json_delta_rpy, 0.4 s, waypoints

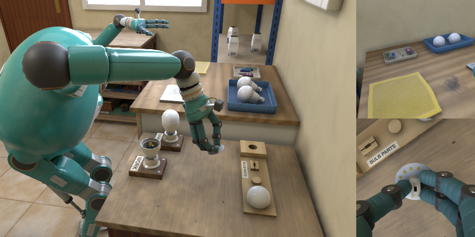R 467 -503 116, 35 -24 -91, -77 -62 -13, 7, tips 0 -13 146, 12 11 147, -12 11 146. L 442 275 284, 75 -66 -7, -66 -73 -15, 126, tips 0 75 145, 12 -74 147, -12 -74 147. Base. Camera 235 -1091 538, 19 86 -48, 98 -22 0

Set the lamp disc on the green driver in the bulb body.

{"right": {"position": {"x": -111.8, "y": 46.1, "z": 21.7}, "rotation": {"roll": 8.0, "pitch": 12.0, "yaw": 6.9}, "grip": 0.00, "thumb": {"thumb_x": 0.0, "thumb_y": 9.2, "thumb_z": -3.3}, "index": {"index_x": 0.0, "index_y": -6.4, "index_z": -2.2}, "middle": {"middle_x": 0.0, "middle_y": -6.9, "middle_z": -2.9}}, "left": {"position": {"x": -0.2, "y": 0.0, "z": 1.0}}, "base": {"forward": 0.0, "left": 0.1, "turn_left": 0.0}}
